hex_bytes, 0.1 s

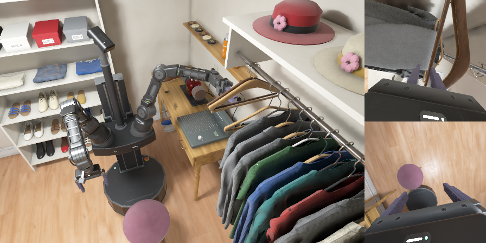R -468 1074 656, 0 100 0, -94 0 -34, 110. L 281 778 1007, 35 -3 -94, -1 -100 3, 30. Camera 2142, -1 68 73, 100 1 0

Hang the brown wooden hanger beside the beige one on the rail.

80480380380080080000074C74C7D9800800800B96
